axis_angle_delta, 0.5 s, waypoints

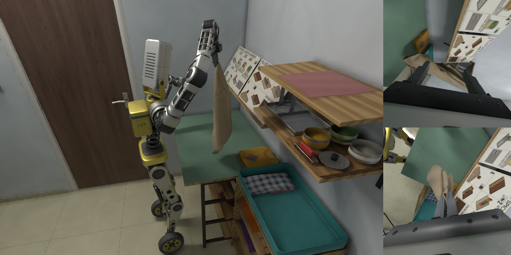R 401 -70 1465, 24 11 -97, 76 59 25, 4. L 368 298 1185, 65 -73 -21, 27 -4 96, 80. Base. Camera -101 -1217 1826, 24 81 -53, 95 -31 -5

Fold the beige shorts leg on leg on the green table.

right position: 0.0 0.0 0.1; rotation: -0.97 -0.26 -0.04 0.1; gripper: 0.5
left position: 0.0 0.0 0.0
base: 0.0 0.0 0.0
